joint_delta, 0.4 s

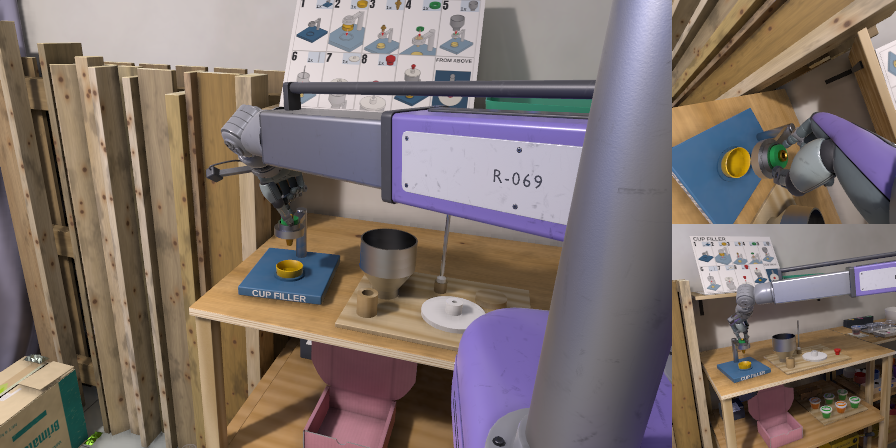R joints -50 85 231 -41 -68 43, 635 507 955, 9 -34 -94, 98 18 3, 8, tips 13 36 122, 16 84 123, 6 34 79, -8 30 72, -17 31 64. Torso joints 711. Camera -269 268 1300, 92 15 -36, 17 -99 3

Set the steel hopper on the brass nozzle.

R500504500500493501523t502480500i500514498m500501506r499501503l500500504
